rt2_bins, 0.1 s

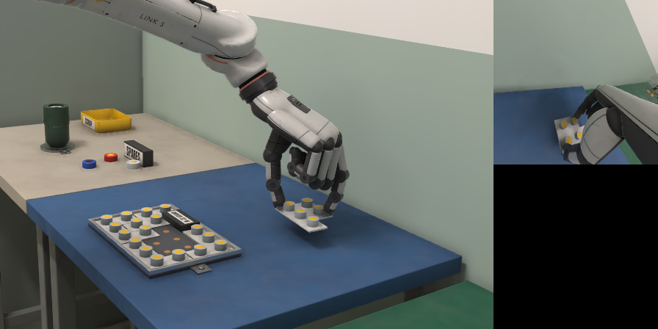R 732 -77 59, 1 -1 -100, 63 -78 1, 42, tips 21 22 176, 21 109 178, 9 62 93, -14 58 83, -31 59 74. Base. Camera 28 -919 449, 54 79 -29, 83 -56 4

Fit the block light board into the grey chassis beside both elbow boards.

0 124 129 131 128 127 117 204 128 128 128 128 128 128 128 128 128 128 128 128 128 128 128 128 128 128
